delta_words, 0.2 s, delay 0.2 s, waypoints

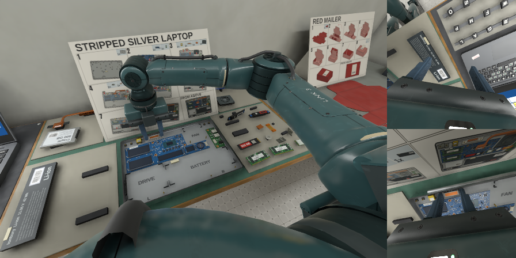R -131 371 337, 0 100 0, 94 0 35, 39. L -462 291 114, 0 100 0, -95 0 30, 92. Base. Head -20 46. Camera 401, 0 72 70, 100 0 0

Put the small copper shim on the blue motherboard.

R right 100 up 30 away 10 tipaway 0 close 10 L down 1 away 1 tipaway 0 B500500500
